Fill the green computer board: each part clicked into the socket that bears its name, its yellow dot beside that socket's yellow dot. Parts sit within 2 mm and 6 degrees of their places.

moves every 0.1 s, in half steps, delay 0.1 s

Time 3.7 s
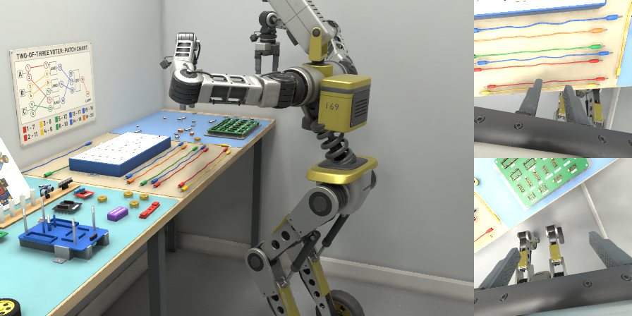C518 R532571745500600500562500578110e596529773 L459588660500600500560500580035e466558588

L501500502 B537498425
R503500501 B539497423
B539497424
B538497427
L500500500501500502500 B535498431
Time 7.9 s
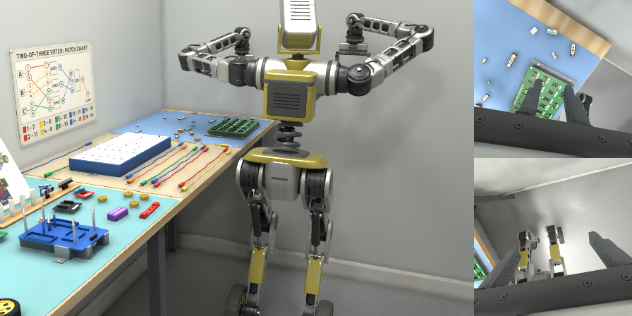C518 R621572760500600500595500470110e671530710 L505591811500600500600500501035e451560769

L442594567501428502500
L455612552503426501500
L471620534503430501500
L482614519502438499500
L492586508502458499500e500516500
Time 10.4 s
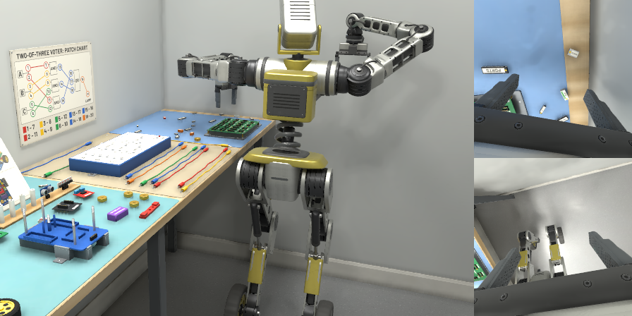C518 R621572760500600500595500470110e671530710 L490621829500600500563500578105e450568768

L498500481493470488460
L497502479488448477460
L496504486487428466466
L491508510489414461500
L487510536494412457500
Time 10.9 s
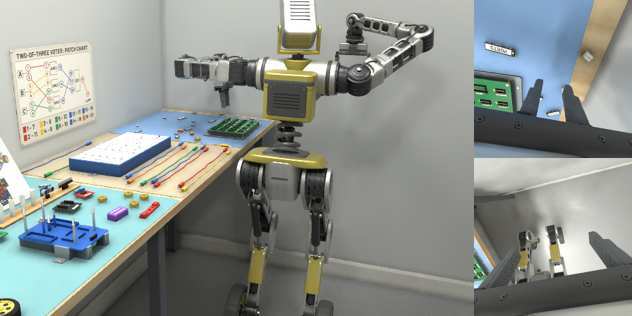C518 R621572760500600500595500470110e671530710 L489621825517598495531499595031e446568764

L484514559502412455500
L483520571510412458500
L484524564514416463500
L489526549517426469500
L493524529515448478500
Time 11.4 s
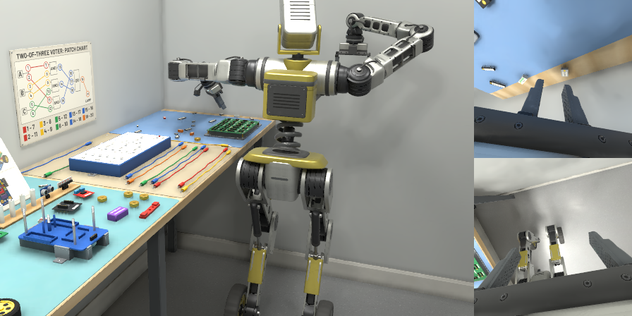C518 R621572760500600500595500470110e671530710 L486625838546586521459500591031e441570756

L499520513510470489500
L500512504507488495500
hold
L502502499500500500500
L502500499
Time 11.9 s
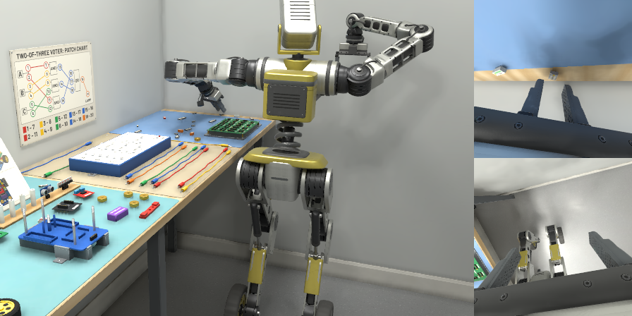C518 R621572760500600500595500470110e671530710 L484630843547576545430500572031e439570752

hold
L500500500500500500492
L501508497
L502514495
L503516497
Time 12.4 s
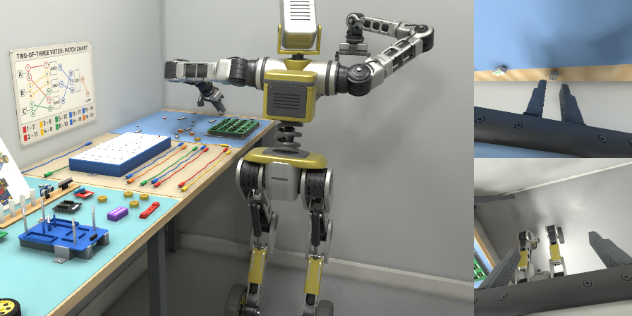C518 R621572760500600500595500470110e671530710 L485630843546576545430500571023e439570752

L500512500
L500508500
L500504500501502502497
hold
L500500500500500500500
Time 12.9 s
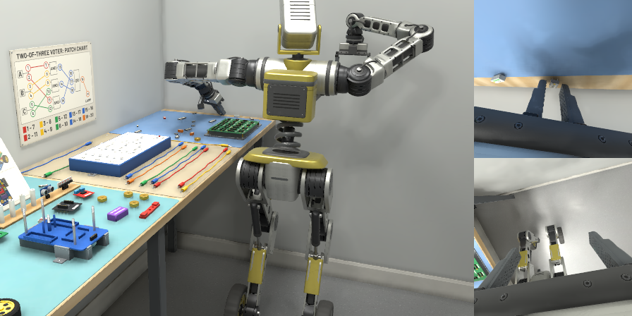C518 R621572760500600500595500470110e671530710 L485633843546576545430500572023e439571752

L500498500500498500480
L500500500500500500500
hold
hold
hold
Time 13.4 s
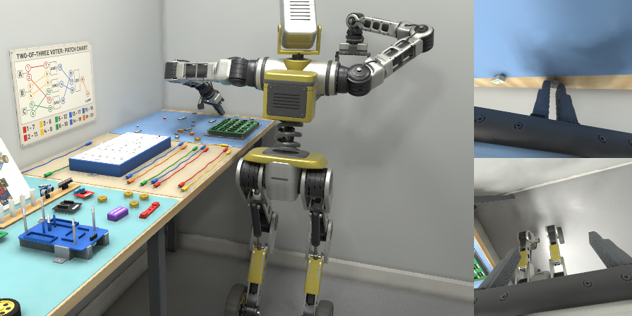C518 R621572760500600500595500470110e671530710 L485633843546576545431500572011e439571752

hold
L500480500
L498460496500504500500
L492438482500520500500
L482432460500538500500
L467454434500548500500
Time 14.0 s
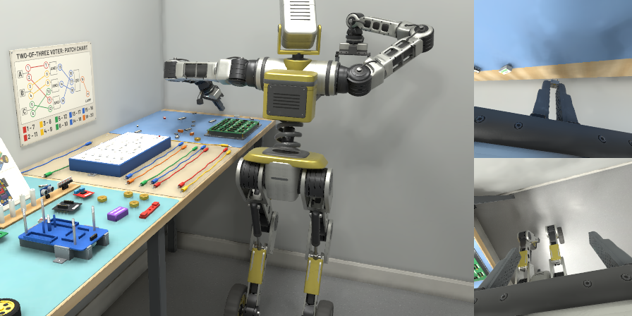C518 R621572760500600500595500470110e671530710 L484626841549577542435499576011e438569750

L459490415499552498500
L465532426497550499500
L478560449498546501500
L491562474500530500500
L495546489500512500500
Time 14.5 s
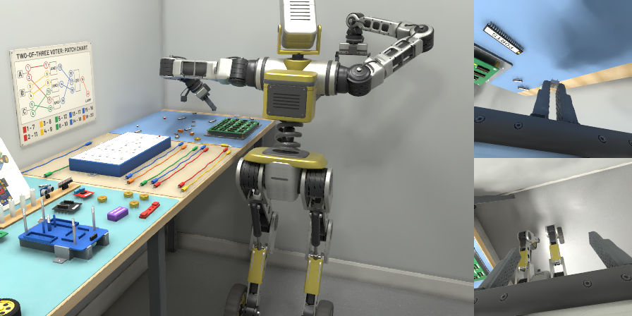C518 R621572760500600500595500470110e671530710 L476626824562577517474500597011e435567745

L497528497
L500516500
L501506502500500500500
L500504500
hold
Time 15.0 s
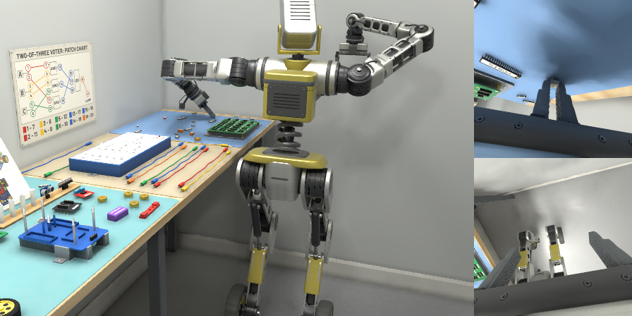C518 R621572760500600500595500470110e671530710 L475633823563576513479500598011e436568747

hold
L500500500
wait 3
L500500500500500500510
L500500500500500500508
hold
hold
L500496500
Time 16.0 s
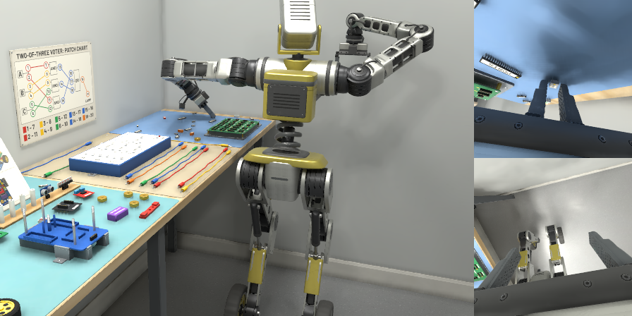C518 R621572760500600500595500470110e671530710 L475633822563576513479500598019e436568747

L498484501498500505500
L497476499495500519512
L494480496490502548500
L490486498485502570500
L493490503483500577500
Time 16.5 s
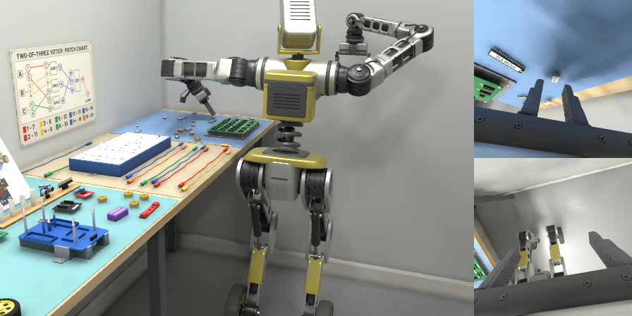C518 R621572760500600500595500470110e671530710 L475630822555583511480500598031e436568747

L496494506487498569500
L500502504492498547500
L502510504496500526500
hold
hold
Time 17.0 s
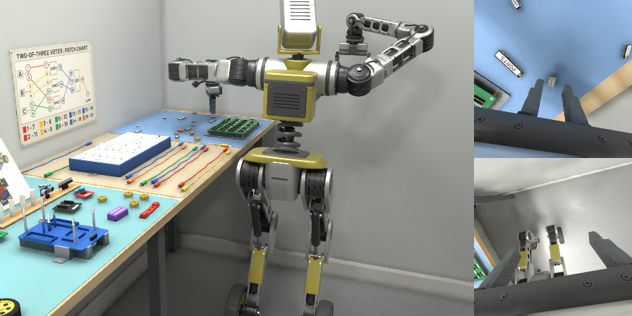C518 R621572760500600500595500470110e671530710 L474628823501600501479500598031e442571758

hold
L501510497500500500492
L500520496500500500489
L501522497
L500518500
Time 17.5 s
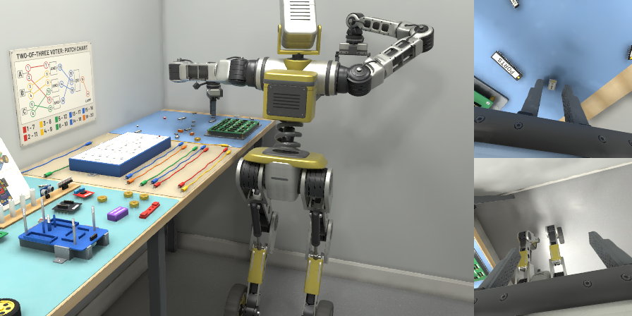C518 R621572760500600500595500470110e671530710 L474631822500600500480500598031e442571758

L500512500
L500506500
hold
L500500500500500500480
hold
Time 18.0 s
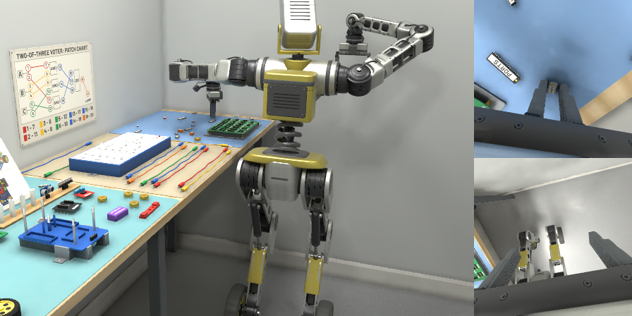C518 R621572760500600500595500470110e671530710 L474634822500600500480500598011e442572758

hold
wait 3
L500480500
L502458495500492500500
L517436479500464500500
L533430460500436500500
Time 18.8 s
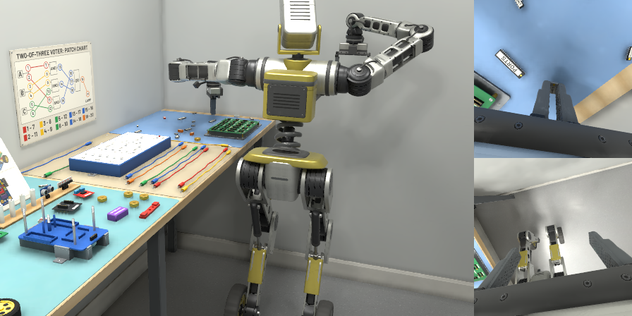C518 R621572760500600500595500470110e671530710 L475628822500600501474500597011e442571757

L550448435500418500500
L563472416499410498500
L568496411497410499500
L563512416497416499500
L546524441499438498500
